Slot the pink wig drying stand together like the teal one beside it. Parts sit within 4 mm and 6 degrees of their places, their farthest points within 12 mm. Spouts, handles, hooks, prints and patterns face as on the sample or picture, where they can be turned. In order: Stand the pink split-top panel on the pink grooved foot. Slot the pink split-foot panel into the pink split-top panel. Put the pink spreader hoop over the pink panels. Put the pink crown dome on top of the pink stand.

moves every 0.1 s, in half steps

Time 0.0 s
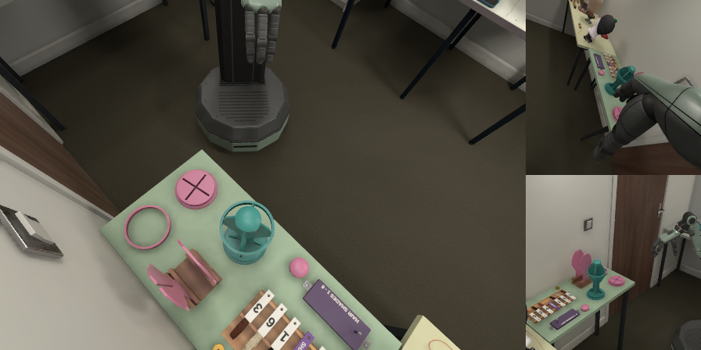C566 R511620394500600500508500400115t519487648i527625649m505626650r484626645e501632474

hold
B503500500
B511500499
B521500497
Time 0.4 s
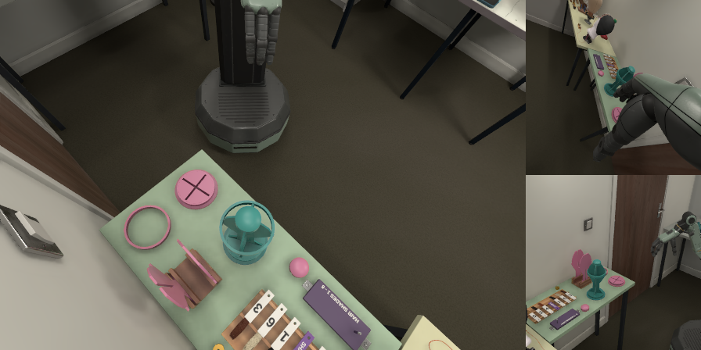C566 R511620392500600499508499400115t519487648i527625649m505626650r484626645e501632472

B531500496
B540500495
B548500494
B553500493
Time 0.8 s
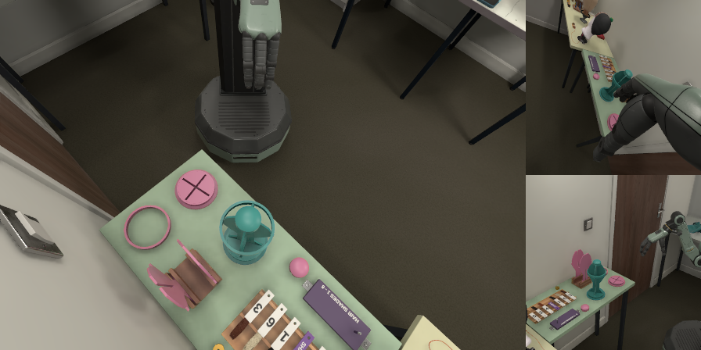C566 R511620375500600499507499400115t519487648i527625649m505626650r484626645e502632455

B556499493
B557499492
B557500494
B555500495
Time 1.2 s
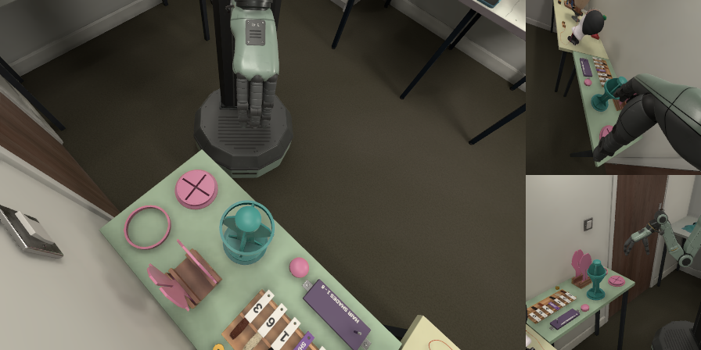C566 R509620346500600500504500400115t519487648i527625649m505626650r484626645e502632430

B550500494
B543500494
B535500495
B526500496
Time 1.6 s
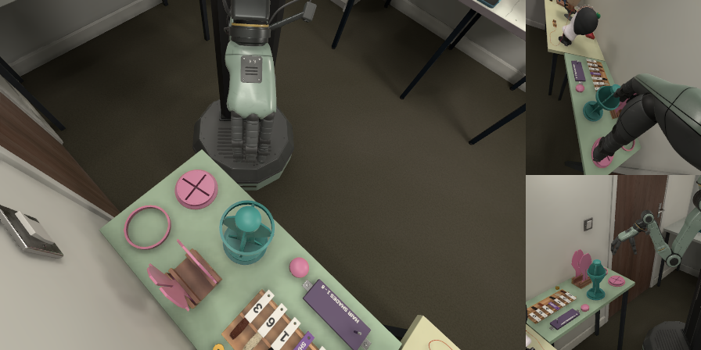C566 R508620329500600500503500400115t519487648i527625649m505626650r484626645e502632410

B516500498
hold
hold
R497498505
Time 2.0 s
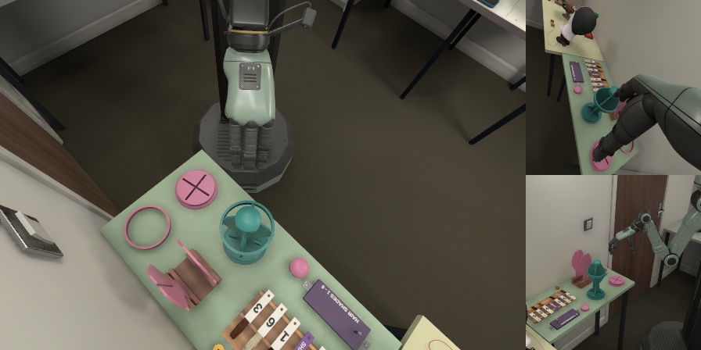C566 R507620326500600500502500400115t519487648i527625649m505626650r484626645e502632406

R483506510t500503501i500496501m500496500r500496500
R466518514t500507501i500493501m500493500r500493500
R438530516t500510501i500491500m500490500r500490500
R414536514t500511500i500491500m500490500r500490500
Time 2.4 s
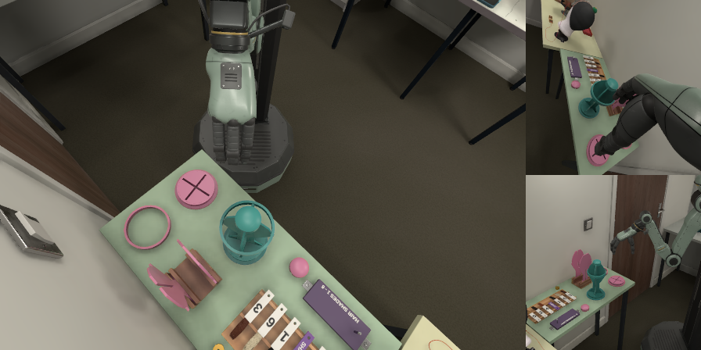C566 R497625329500600500503500400101t520496649i527615650m505617650r484617645e499634412

R404540497t500510500i500491500m500489500r500490500
R407538477t500510500i500490500m500489500r500490500
R417532459497504495500t500510500i500489500m500489500r500489500
R431526452494510490500t500511500i500489500m500490500r500489500
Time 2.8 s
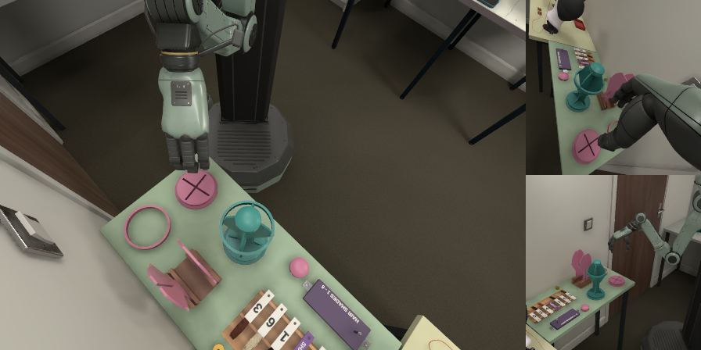C566 R480632325503600499502499400077t520508649i527604650m505604650r484605645e493634414

R451518463490516483500t500510500i500490500m500490500r500489500
R468508478487520478500t500510500i500490500m500489500r500490500
R477506484485522476500t500509500i500489500m500489500r500490500
R480506483484522473500t500509500i500489500m500489500r500489500
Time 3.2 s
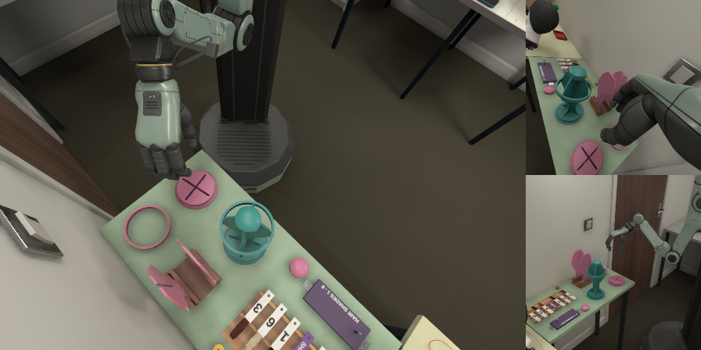C566 R472634318518598489487492401051t520520649i527590650m505590650r484591645e490634416

R482508481484522473500t500509500i500489500m500490500r500489500
R482508483484522473500t500510500i500494500m500495500r500495500
R480508483486522474500t500503500i500495500m500495500r500495500
R482506483486522474500t500504500i500498500
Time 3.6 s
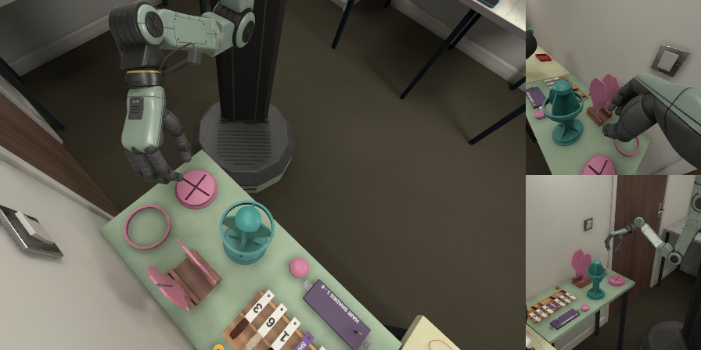C566 R468636313535590474469485406031t520530649i527580650m505581650r484582646e491635421

R484506482484522473500t500503499i500497499m500499499r500498500
R484508482484522473500t501510498i500495499m500498499
R484510480486522474500t500501500i501500500m499500500
R484508480486522474500t500503499i500499500m500499500
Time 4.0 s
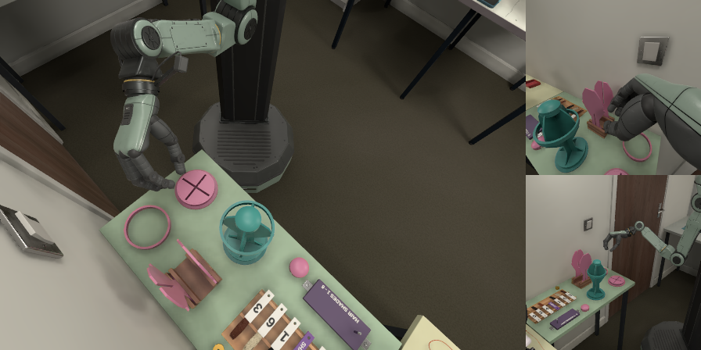C566 R464637308548576456448484416023t520536648i528577650m505579649r484579645e493636425

R486508480486522474500t499497501i500503501m500500501
R485508476485520476500i500502500
R478508455488516481500
R470510431493512486500
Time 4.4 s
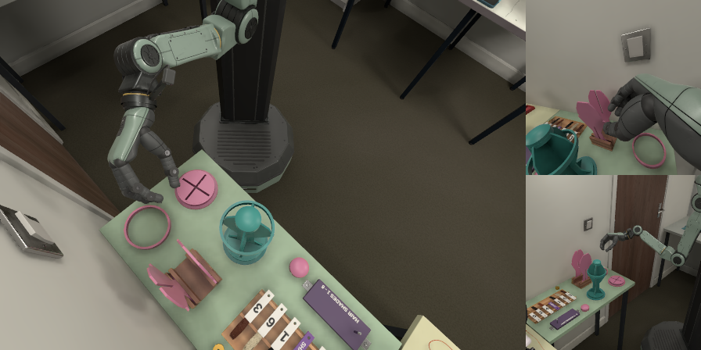C566 R461638301553564444436486424026t519533649i527578650m505579650r484579645e493636425

R466508411496506493500
R467506401
R474504405
R481502419
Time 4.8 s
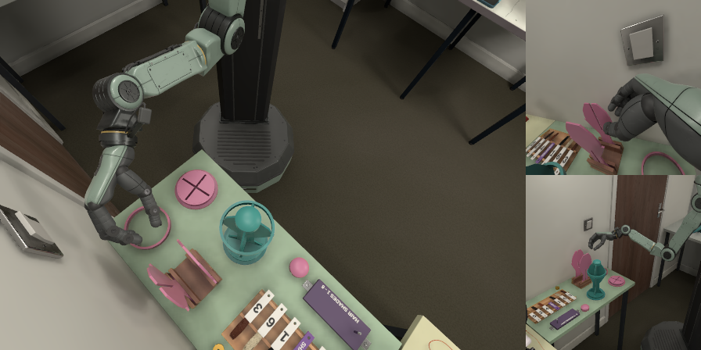C566 R454640281554560441434487426026t519533649i528579650m505579650r484579645e484632410

R489500444
R497500468
R501502486
R503502495
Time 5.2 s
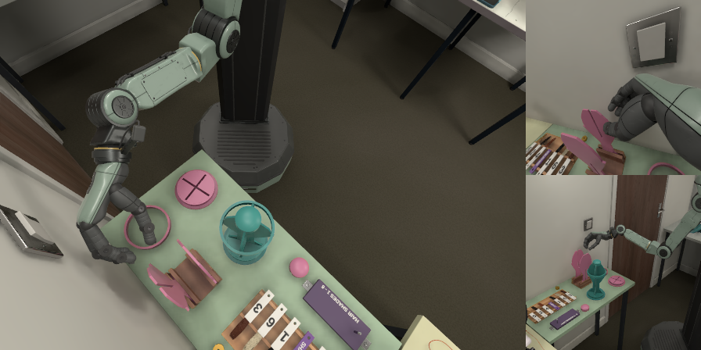C566 R452640272553561441434487426026t519533649i528579650m505579650r484579645e482629403

R502502499
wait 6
R500500498
hold
hold
hold
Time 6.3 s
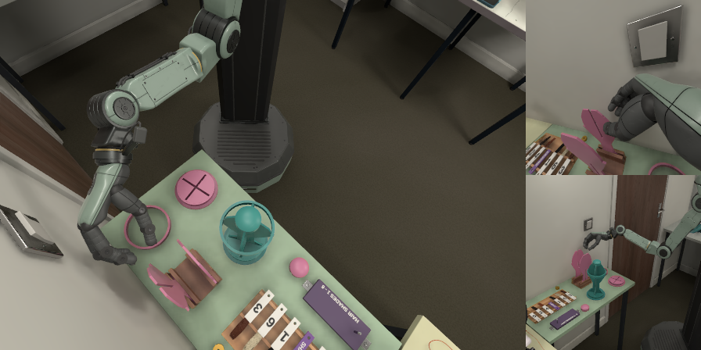C566 R453640272553561441434486426026t519533649i528579650m505579650r484579645e482629403

R503506486
R507514471
R517524463
R524530461t500502500i500499500m500497500r500498500
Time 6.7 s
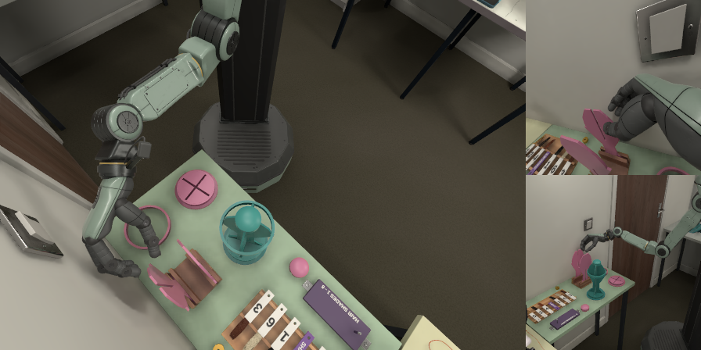C566 R455644266553561441434487426026t519533649i528579650m505578650r484579645e481628400

R526530469t500506500i500496500m500494500r500495500
R522522479m500494500r500495500
R514514487t500505500i500496501m500494500r500495500
R508508494t500505500i500496501m500494500r500495500
